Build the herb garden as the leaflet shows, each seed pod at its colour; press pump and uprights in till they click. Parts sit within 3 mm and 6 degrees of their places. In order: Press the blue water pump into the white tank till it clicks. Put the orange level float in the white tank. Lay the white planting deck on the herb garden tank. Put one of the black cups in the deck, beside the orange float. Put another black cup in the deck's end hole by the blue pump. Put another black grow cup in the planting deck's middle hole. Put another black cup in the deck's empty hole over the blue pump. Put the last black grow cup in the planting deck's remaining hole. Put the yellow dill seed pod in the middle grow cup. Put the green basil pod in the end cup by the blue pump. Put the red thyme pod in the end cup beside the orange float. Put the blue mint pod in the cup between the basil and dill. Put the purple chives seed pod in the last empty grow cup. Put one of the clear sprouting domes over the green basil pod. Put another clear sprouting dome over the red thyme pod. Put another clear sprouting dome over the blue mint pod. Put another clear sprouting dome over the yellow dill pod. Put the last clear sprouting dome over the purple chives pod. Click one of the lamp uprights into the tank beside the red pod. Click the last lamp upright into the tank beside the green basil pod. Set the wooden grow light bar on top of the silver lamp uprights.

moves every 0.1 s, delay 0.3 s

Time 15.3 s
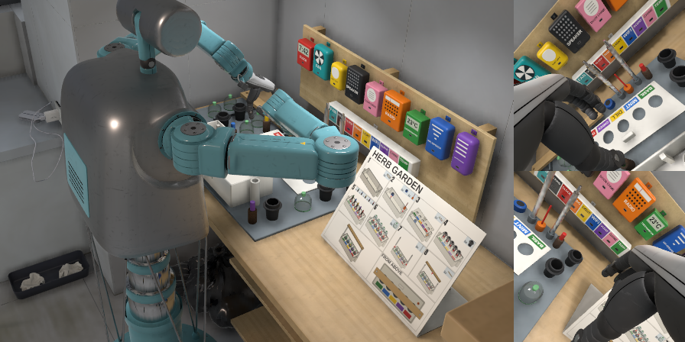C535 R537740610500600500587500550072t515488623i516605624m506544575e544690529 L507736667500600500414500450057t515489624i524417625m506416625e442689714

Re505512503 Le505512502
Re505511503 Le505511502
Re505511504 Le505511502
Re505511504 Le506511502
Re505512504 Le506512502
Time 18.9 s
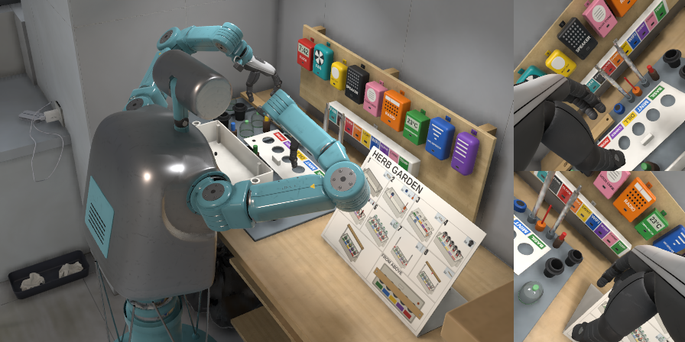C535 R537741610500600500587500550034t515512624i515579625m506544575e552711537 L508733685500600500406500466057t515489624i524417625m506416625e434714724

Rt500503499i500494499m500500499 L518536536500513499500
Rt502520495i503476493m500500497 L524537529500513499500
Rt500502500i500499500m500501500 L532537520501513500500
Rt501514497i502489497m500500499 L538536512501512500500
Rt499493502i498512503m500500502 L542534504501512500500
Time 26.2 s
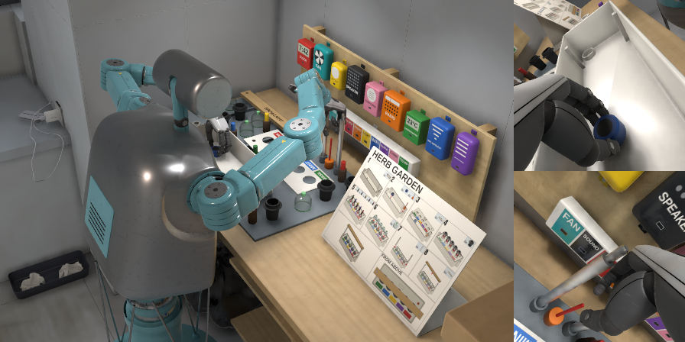C535 R563762684502600495587500550014t515526624i515567625m506544574e532719601 L470790701493599491430501571030t515476624i524429625m506431624e389733721

L499518500
L499518500
Li497524492m499519492
L499517500
hold
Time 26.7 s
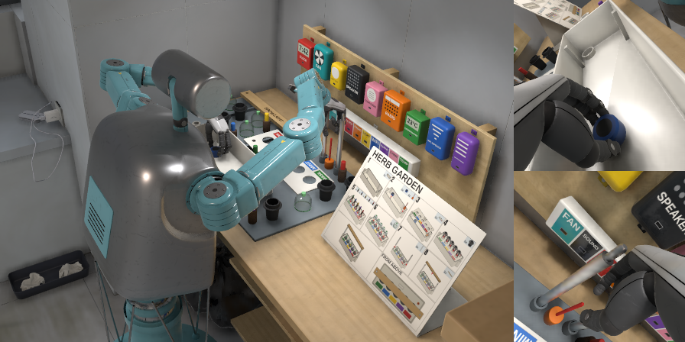C535 R563762684502600496587500550014t515526624i515567625m506544574e532719601 L471791701494599491430502571030t516478624i524431625m507433623e389734721

hold
L499509500
L499503500
L499499499
R500499500 L499497499
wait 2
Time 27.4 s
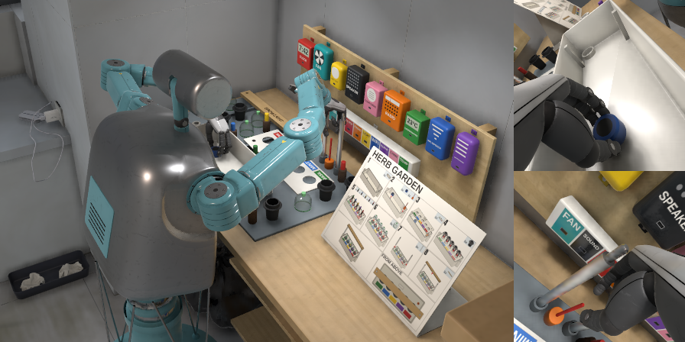C535 R563763684502600495587500550014t515526624i515567625m506544574e533719601 L471791701493599491430501571030t516477624i525431625m507433623e389734721

hold
hold
R500508500501500500500t500502500i500499500 Lt504463486i496518494m499514494
R500516500t500505500i500496500 L499500500t501487497i499506498m500505498
R500520499 Lt500501500i500499500m501500500
R500518500t500504500i500496500 L500500500t500501500m501499500
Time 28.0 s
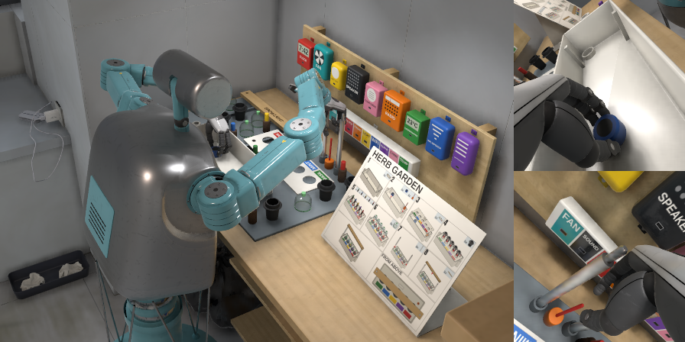C535 R563763684502600496587500550014t515526624i515567625m506544574e533719601 L470791701493599491430502571030t515477624i525431625m506433623e389733721

R500511500t500504500i500496500 Lt500502500i500499500m500499500
Ri501496500 Lt500501500i500498500m500498500
Rt500503500i501496500 Lt501505499i500495500m500494500
Rt500504500i501496500 Lt500510500i499489500m500486501
Ri500496500 Lt500510500i499489500m500484501
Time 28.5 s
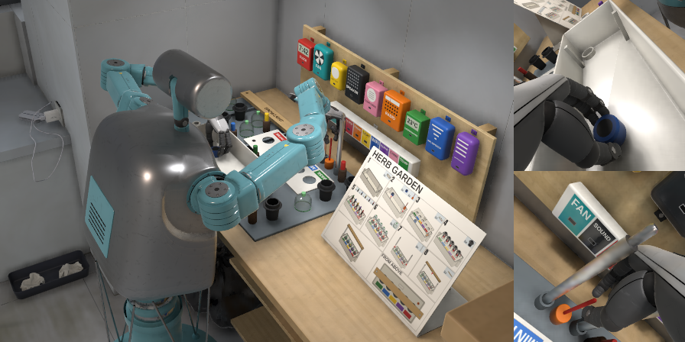C535 R563770684502600496587500550006t515532624i515562625m506544574e534723600 L470791701493599491430501571036t515480624i525428625m507430624e389733721

Rt500504500i500496500 Lt500506500i499494500m500491501
Rt500504500i500496500 Lt500502500i499498500m500499500
Ri500496500 Lm500502500
Rt500501499i500498499
Rt500505498i501494498m500500498
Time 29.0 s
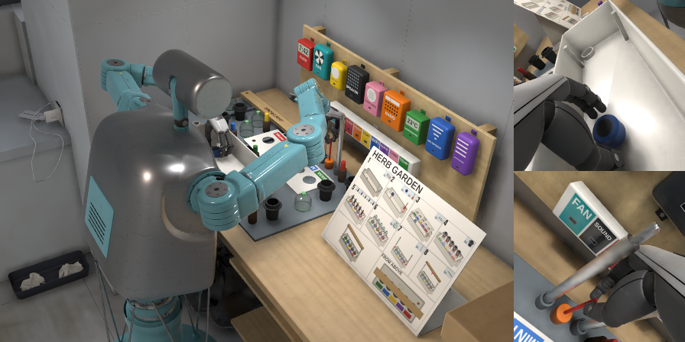C535 R563770684502600496587500550000t516537624i516557625m506544574e534723600 L470791701493599491430501571059t515490624i524417625m507415625e389734721

Rt501509496i502491496m500500497
R500493500t501510497m500500497 L500494500
R500481500i502491497m500500497 L500483500
R500466500501499500500i501491497m500500497 L499472500501495500500
R500454500500497500500m500500497 L499465500502489500500
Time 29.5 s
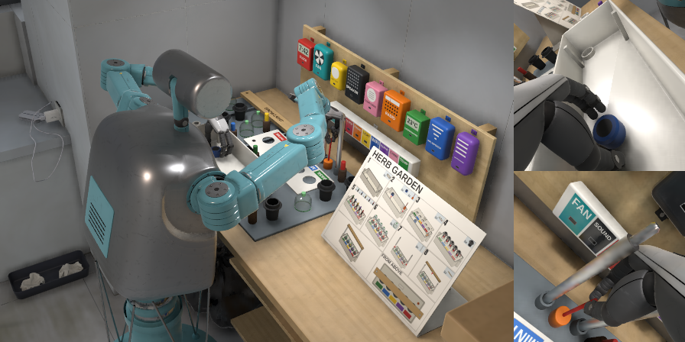C535 R563770684502600496587500550000t516538624i517555625m506544572e534722600 L470791701493599491430501571059t515490624i524417625m507417625e389733721

R494449496500496500500m500500497 L501462499502485500500e488495495
R483452490500496500500 L503462499502483500500e492497496
R472465482500496500500m500500497 L509464500502482500500e499499499
R460482475500495500500 L515466499502482500500
R453496471500495501500m500500497 L523473499502482500500
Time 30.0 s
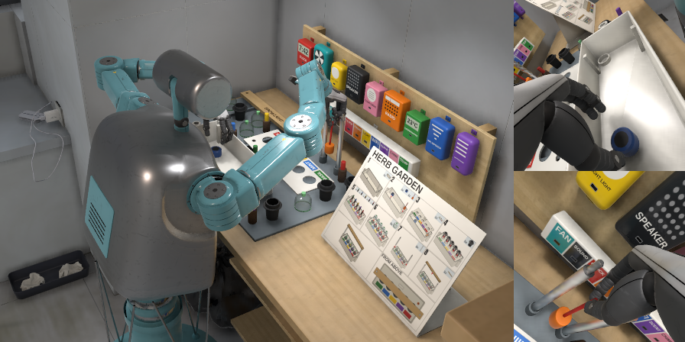C535 R561750683503600497585499553000t516539624i516555625m506544568e533712598 L471775701494600493419500559059t515490624i524417625m507417625e384731718

R452500470500496501500e513490478 L530480499502482500500
R451500470499496501500e508490483 L534488499502482499500
R450501470499496501500m500501498e504490487 L536495499502482499500
R450501470499495501500 L538501499502482499500
R450501470499495501500 L538505499502482499500
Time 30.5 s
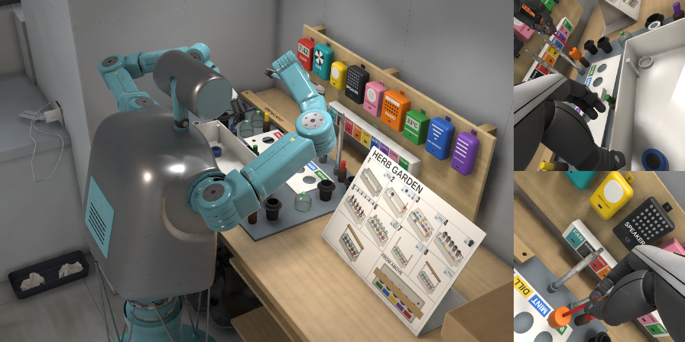C535 R540742670503600498580499560000t516539624i516555625m507544564e540705586 L482760700496600496404498530059t515490624i524417625m507417625e395732723

R452505470499496501500 L537507499502482499500
R453512472499496501500e497495501 L537507499502482498500e540502505
R463525478499495501500 L535506499502484498500e537501503
R478541488500496500500 L530505499501489499500e533501501
R491546495500497501500 L521505499500494500500
